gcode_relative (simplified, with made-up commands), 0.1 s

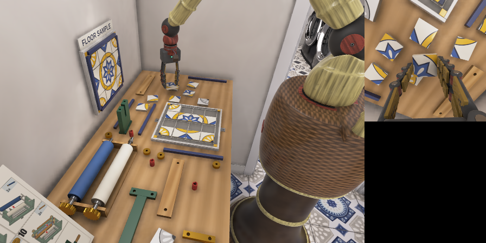R 693 -191 71, 1 0 -100, 75 67 0, 54. Base. Camera 283 794 646, 25 -75 -62, -94 -34 3

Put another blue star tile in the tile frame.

G91 G1 X-12.7 Y19.7 Z1.3 A-0.2 B0.2 C-2.5 S45.1
